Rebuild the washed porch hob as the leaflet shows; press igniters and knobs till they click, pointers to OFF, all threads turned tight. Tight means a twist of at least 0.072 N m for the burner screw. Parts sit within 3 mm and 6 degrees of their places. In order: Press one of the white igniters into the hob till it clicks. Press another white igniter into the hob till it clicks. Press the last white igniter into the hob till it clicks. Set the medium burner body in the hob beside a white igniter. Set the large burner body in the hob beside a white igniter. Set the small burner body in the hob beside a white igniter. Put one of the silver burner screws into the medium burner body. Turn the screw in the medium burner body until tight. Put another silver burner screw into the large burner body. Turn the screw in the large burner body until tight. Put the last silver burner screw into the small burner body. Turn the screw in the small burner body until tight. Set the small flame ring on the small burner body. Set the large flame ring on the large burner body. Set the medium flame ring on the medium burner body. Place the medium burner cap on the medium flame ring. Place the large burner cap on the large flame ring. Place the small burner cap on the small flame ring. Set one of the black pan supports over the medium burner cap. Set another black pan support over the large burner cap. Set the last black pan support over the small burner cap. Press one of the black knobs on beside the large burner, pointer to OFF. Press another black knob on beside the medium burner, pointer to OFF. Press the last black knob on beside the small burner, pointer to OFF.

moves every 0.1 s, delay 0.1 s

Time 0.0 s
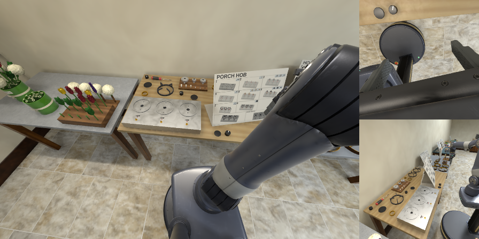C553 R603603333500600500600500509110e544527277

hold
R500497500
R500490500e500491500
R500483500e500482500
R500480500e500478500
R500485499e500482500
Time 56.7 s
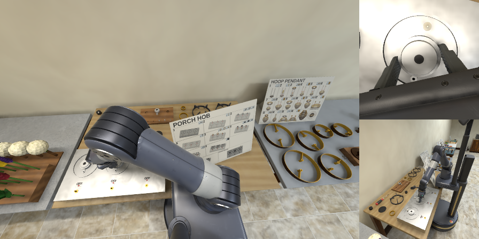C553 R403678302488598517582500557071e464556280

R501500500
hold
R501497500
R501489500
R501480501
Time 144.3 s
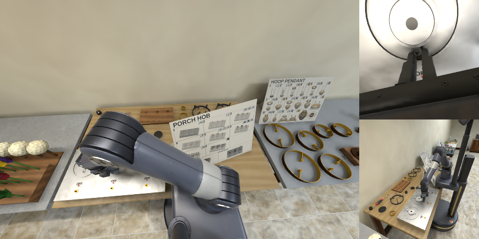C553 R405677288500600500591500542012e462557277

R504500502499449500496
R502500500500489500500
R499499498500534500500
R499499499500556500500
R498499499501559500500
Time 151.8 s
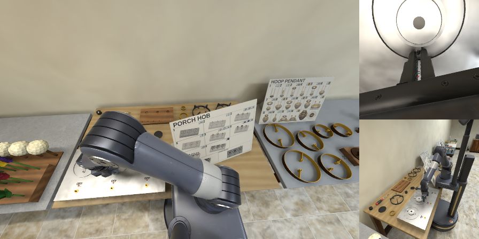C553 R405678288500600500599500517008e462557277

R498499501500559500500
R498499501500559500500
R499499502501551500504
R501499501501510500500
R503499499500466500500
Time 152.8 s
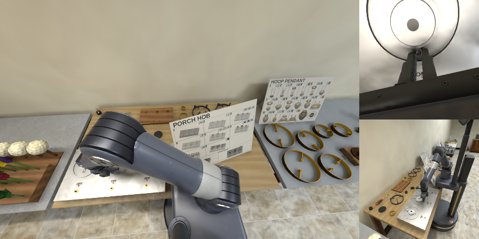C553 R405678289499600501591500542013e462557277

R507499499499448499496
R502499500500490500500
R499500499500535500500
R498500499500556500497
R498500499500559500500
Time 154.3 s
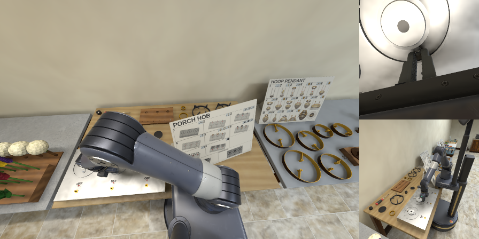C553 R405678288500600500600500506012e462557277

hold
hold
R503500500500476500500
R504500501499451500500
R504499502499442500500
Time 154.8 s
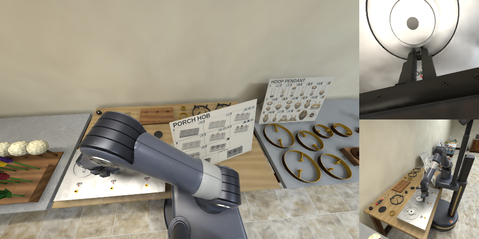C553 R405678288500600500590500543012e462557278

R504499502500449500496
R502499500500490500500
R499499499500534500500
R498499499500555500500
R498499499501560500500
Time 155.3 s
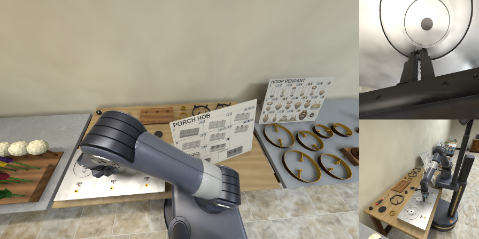C553 R405678288500600500592500539008e462557278

R498499500501560500500
R498499501500559500500
R498499502500559500500
R499499502501552500504
R501499501501510500500
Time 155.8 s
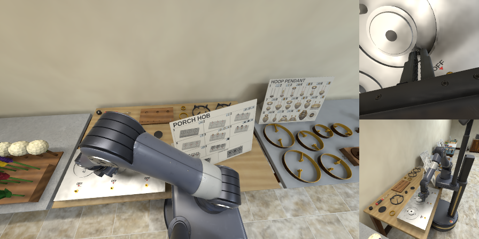C553 R404678288500600500578500437012e461558278

R503499499500466500500
R503500499500445500500
R504500499500441500500
R504499500499441500500
R504499501499441500500
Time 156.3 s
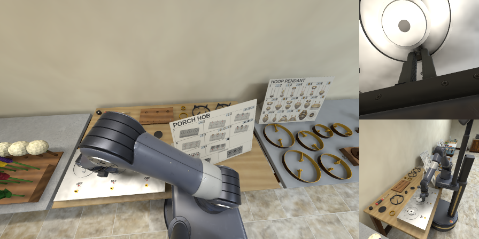C553 R405678288500600500598500521012e462557277

R504499502500440500500
R504499501500449500496
R501500500500491500500
R500500499500534500500
R499500499500556500500
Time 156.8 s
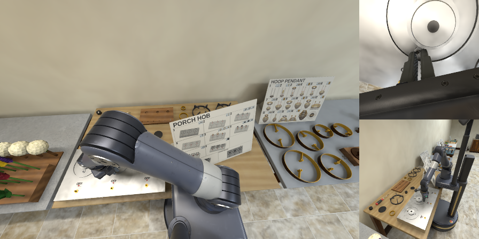C553 R406677288500600500581500558008e462557278

R498500499500560500500
R498500500500560500500
R498500501500559500500
R498500502501559500500
R499500502501551500504
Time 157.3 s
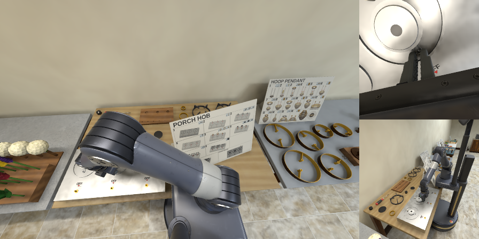C553 R404677288500600500588500453008e461558278

R501500501500511500500
R503499499500466500500
R504499498500445500500
R504499499499439500500
R504499501499440500500
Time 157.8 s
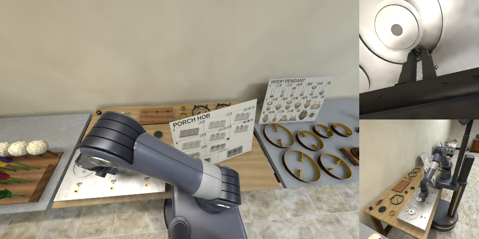C553 R405678288500600500600500499012e462558277

R504499501500441500500
R504500501500441500500
R503500501499449500496
R501499501500490500500
R499499499500534500500
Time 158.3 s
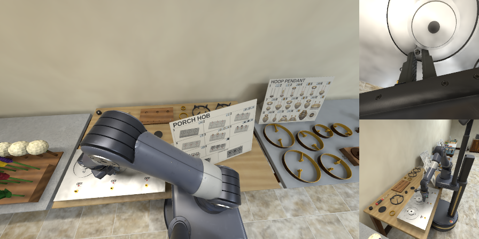C553 R406678288500600500569500572008e462557278

R498499499500556500500
R498499499501560500500
R498499500501560500500
R498499501501560500500
R498499502501559500500
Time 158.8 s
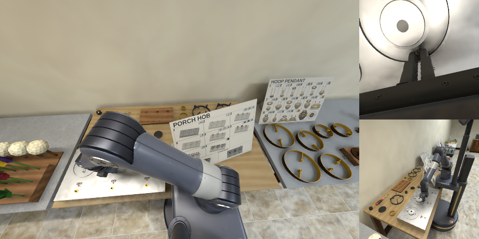C553 R404678288500600500596500472008e462558277

R499499502500551500504
R501499501500509501500
R503499500500466501500
R504499498500445500500
R504499499500441500500
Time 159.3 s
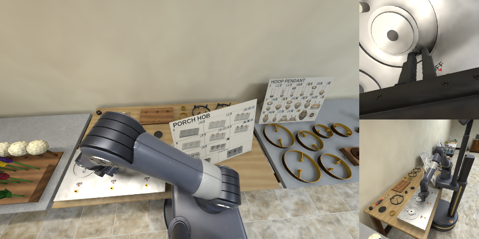C553 R404678288500600500597500477012e462558277

R504499500500441500500
R504500501500440500500
R504500501499440500500
R503499502499449500496
R501499501500491500500
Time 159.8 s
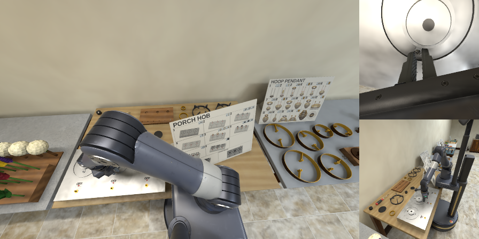C553 R406677289500600500567500575012e462557278

R499499499501535500500
R499500499501556500497
R498500499500559500500
R498500500500560500500
R498500500500560500500
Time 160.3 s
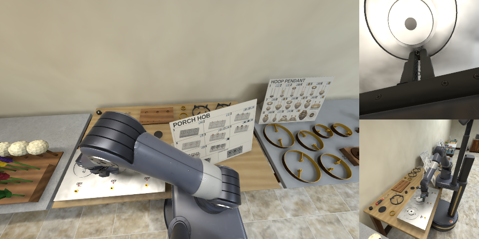C553 R405677288500600500600500495007e462558277

R498500501501559500500
R499500502501550500505
R501500501500510500500
R503500499500466500500
R503499498500445501500
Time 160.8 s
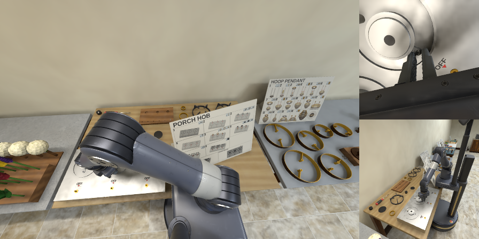C553 R404678288500600500590500457012e461558277

R504499499499442501500
R504499501499441500500
R504499501500441500500
R504499501500440500500
R504499501500449500496
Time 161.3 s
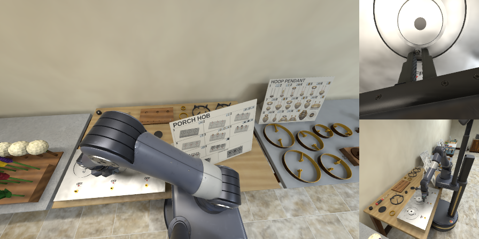C553 R406677288500600500579500562012e462557278

R501500501500490500500
R499500499500534500500
R498500499500556500497
R498500500500560500500
R498500500501560500500
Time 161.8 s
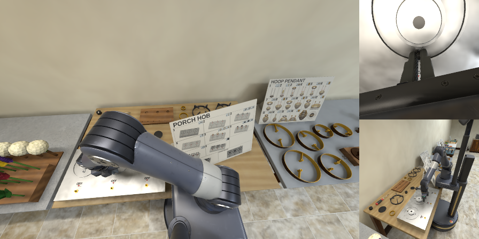C553 R405677288500600500598500518007e462557278

R498500501501560500500
R498499502500560500500
R499499502500551500505
R501499501500509500500
R503499500500466500500
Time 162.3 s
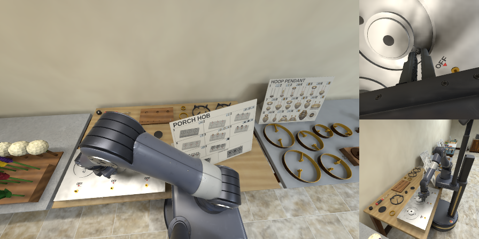C553 R404677288500600500581500441012e461558278

R504500499500445500500
R504500499500445500500
R502499499500466500500
R501499500500487500500
hold
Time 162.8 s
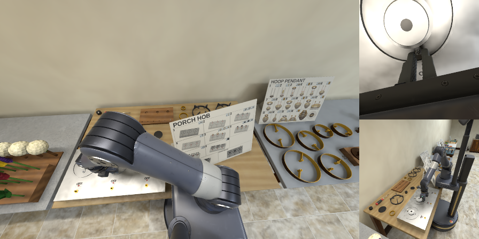C553 R405677288500600500600500508012e462558277

hold
R503500500500476500500
R504500501500451500500
R504499501499442500500
R503499502499448500496
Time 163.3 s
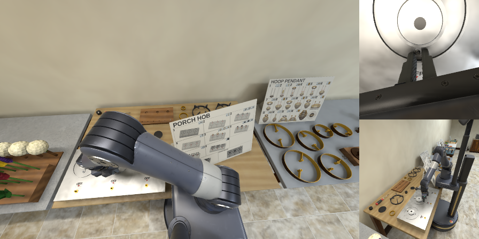C553 R406678288500600500579500562012e462557278

R501499500500490500500
R500499499500535500500
R499499498500556500497
R498499499501559500500
R498499500501559500500
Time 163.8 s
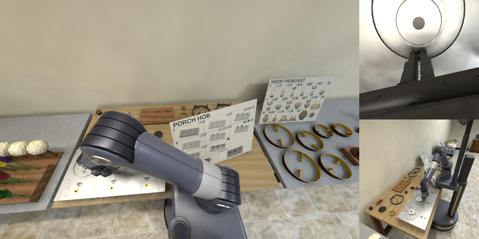C553 R405678288500600500599500517007e462558277

R498499500501560500500
R498499501500559500500
R499499502500550500505
R501499501500510500500
R502499499500466501500
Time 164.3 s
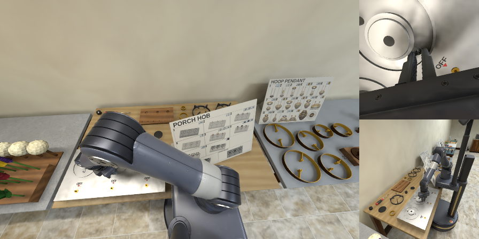C553 R404678289501600500580499441012e461558278

R503499498500445501500
R504500499500441500500
R504500500500440500500
R504499501500441500500
R506499500499441499500
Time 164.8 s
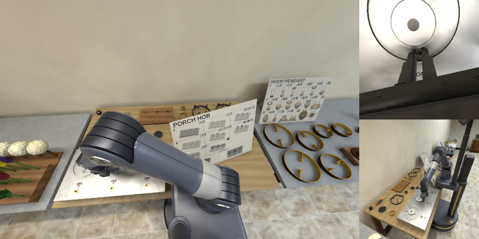C553 R405678288500600500591500542012e462557277

R504499501499449500496
R501500500500491500500
R499499499500534500500
R498499499500555500500
R498499499501560500500
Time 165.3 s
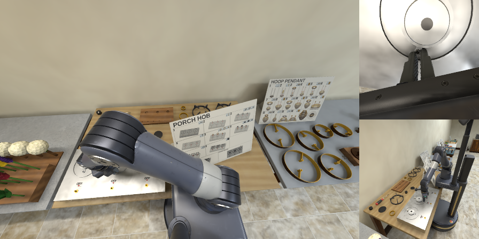C553 R405677288500600500593500538008e462557278

R498499500501559500500
R498499501500559500500
R498499502500560500500
R499499502501552500504
R501499501501510500500
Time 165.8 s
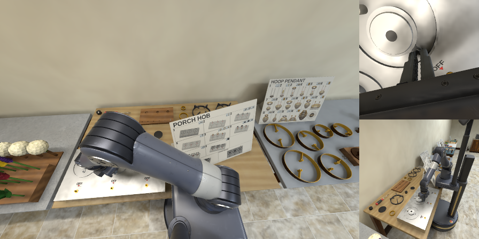C553 R404678289500600500578500438009e461558278

R503499499500466501500
R503500498499445501500
R504500499500445500500
R503499500500465500500
R502499500500487500500
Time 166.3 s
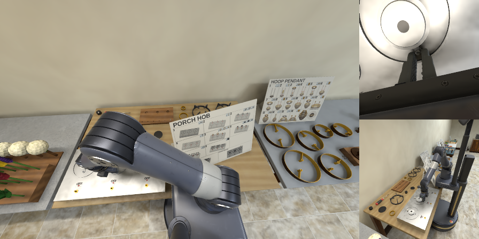C553 R405677288500600500600500506012e462557277

hold
hold
R502500500500483500500
R503500500500465500500
R503500501500460500500
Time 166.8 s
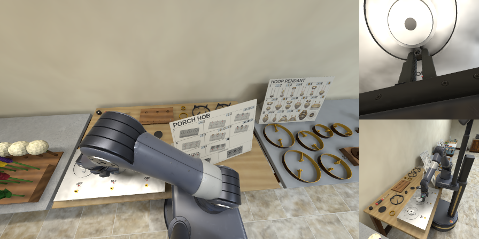C553 R405678288500600500594500533012e462557277

R503500501499463500488
R502500501499477500500
R502500500500492500500
hold
R502500500500503500500
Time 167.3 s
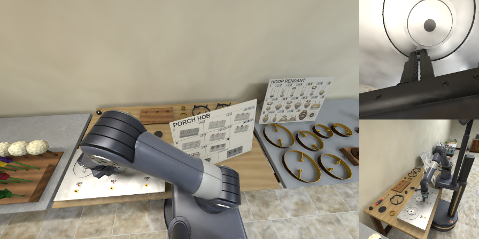C553 R406678288499600500577500564007e462557278

R501500500500515500500
R500500499500528500500
R500500499500537499500
R499500499500541499500
R499500500501544500500
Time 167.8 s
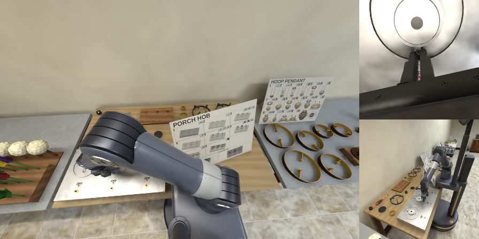C553 R405678288500600500598500518007e462558278

R499500501501544500500
R499500501500543500500
R499500501500540500500
R500500501500525500500
R500500500500510500510
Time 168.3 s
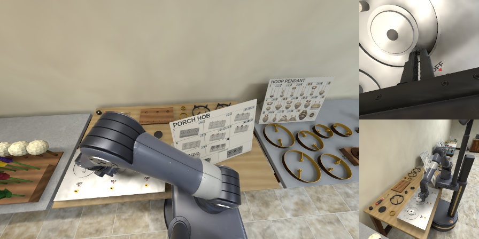C553 R404678288500600500587500451007e461558278

R501500500500502500507
hold
hold
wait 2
R502500500500478500500
R503500499500455500500
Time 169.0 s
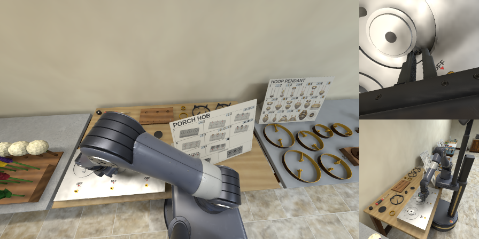C553 R404678288500600500588500453014e461558278

R505500499500446500500
R505500500500445500500
R504500501500445500500
R504500501499450500486
R503500501500469500500
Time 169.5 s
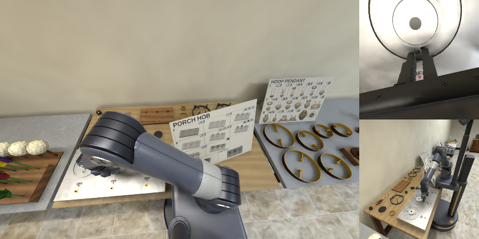C553 R405678288500600500587500549014e462557278

R502500500500489500500
hold
R501500500500503500500
R501500500500515500500
R500500499500529500500
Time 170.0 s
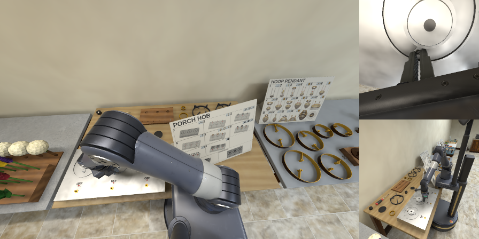C553 R406678288499600500579500561007e462557278

R499500499500537500500
R499500500500542500500
R499500500500544500500
R499500501501544499500
R499500501501544499500
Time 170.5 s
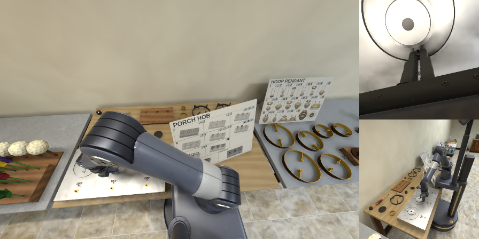C553 R405678288500600500600500493007e462558277

R499500501500539500500
R500500501500525501500
R500500500500509500510
R501500500500502500507
hold
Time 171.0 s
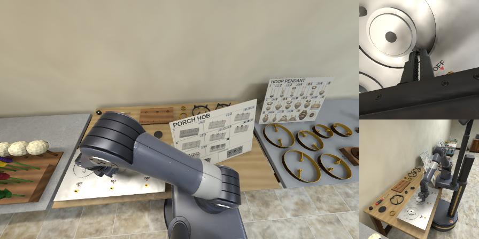C553 R404678288500600500586500449014e461558277

hold
hold
hold
R501489500
R501478501
R504470505500498500500
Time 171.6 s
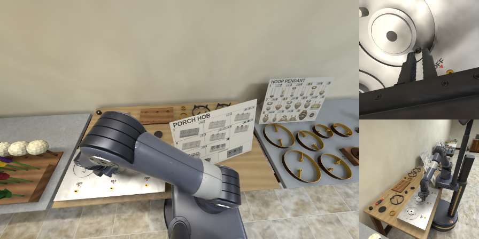C553 R404673288500600500586500449014e464556277

R510468512500497500510
R521472527500495500500
R531481540500494500500
R536488548500493500500
R538493550500492500500
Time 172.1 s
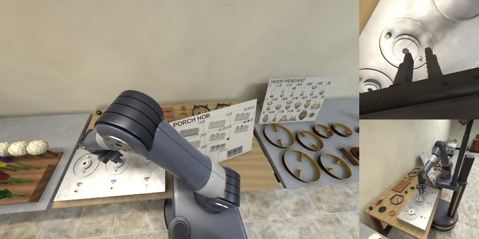C553 R416661304500600500591500458024e475546284

R539497551500491500500
R539499550500491499500
R539500549500491499500
R539501550501491500500
R539503550501491500500
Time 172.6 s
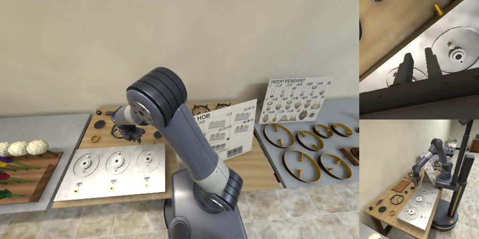C553 R436661332500600500596500474024e486544296

R539504550500490500500
R538505550500490500500
R539505550501491500500
R538507550501491500500
R538509548500491500500
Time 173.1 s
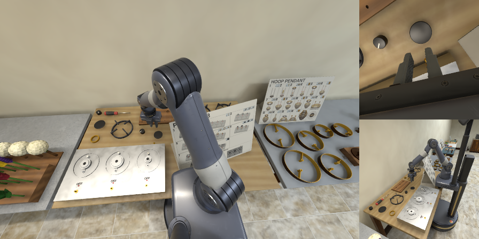C553 R457664360500600500600500491024e494547311

R538512549500491500500
R536516546501492500500
R532525540501493499500
R525532532501494499500
R516530519501496500500
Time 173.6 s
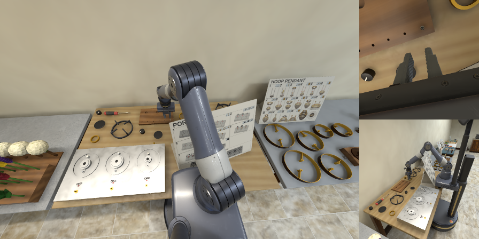C553 R474675383500600500600500505024e500559328

R507522507501497500500
R502511501
R500503499500500500500
hold
R501499499
